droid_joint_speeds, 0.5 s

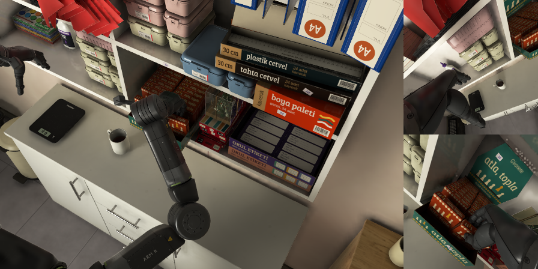R joints 91 31 -54 85 55 -94 37, 586 -167 502, 13 0 -99, 99 8 13, 15, tips 15 33 124, 21 63 125, 4 62 125, -13 60 121, -27 60 109. L joints 144 42 -108 88 103 -84 43, 475 223 608, 0 0 -100, -100 0 0, 96, tips 15 12 123, 21 -106 124, 4 -106 125, -13 -107 122, -28 -104 102. Torso joints 382. Camera -74 -583 1470, 54 24 -81, 42 -91 0

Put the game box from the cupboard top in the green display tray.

[-0.07, 0.11, -0.07, 0.38, -0.30, 0.05, 0.38, 1.00, 0.000, 0.000, 0.000, 0.000, 0.000, 0.000, 0.000, 0.000, 0.000, 0.000, 0.000, 0.000, 0.000, 0.000, 0.000, 0.00, 0.00, 0.00, 0.00, 0.00, 0.00, 0.00, 0.00, 0.000, 0.000, 0.000, 0.000, 0.000, 0.000, 0.000, 0.000, 0.000, 0.000, 0.000, 0.000, 0.000, 0.000, 0.000, 0.000]
